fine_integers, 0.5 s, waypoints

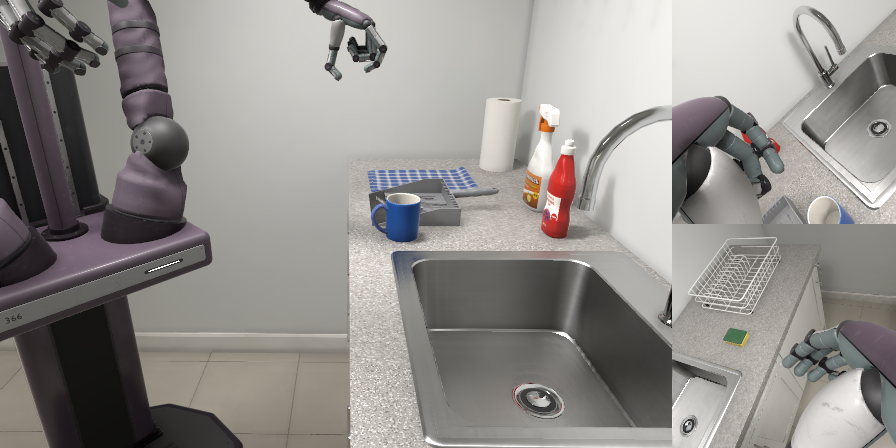R 459 -16 1386, 22 72 -66, 75 -56 -36, 114, tips 15 -24 137, 21 109 141, 4 109 141, -13 110 136, -28 111 118. L 330 507 1281, 14 1 -99, -87 -48 -12, 31, tips 16 -5 131, 15 -67 123, 7 -35 80, -9 -32 70, -22 -31 63. Camera 1041 -229 1383, -67 63 -39, 69 72 -1
45910,-1632,138578,-22160,-9132,-6843,11420,1511,-2437,13742,2105,10921,14064,394,10946,14055,-1255,10998,13595,-2807,11107,11815,32987,50650,128061,-26327,15616,-1740,3099,1565,-504,13114,1521,-6696,12284,668,-3510,8002,-896,-3197,7014,-2209,-3149,6266

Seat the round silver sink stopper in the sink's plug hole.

45927,-1683,138650,-22155,-9131,-6841,11420,1511,-2436,13742,2106,10920,14064,394,10946,14055,-1255,10998,13595,-2808,11107,11815,33933,60313,120021,-27700,10059,-4803,1949,1470,-1356,12208,1547,-6263,12279,670,-3510,7993,-924,-3195,7014,-2216,-3160,6330
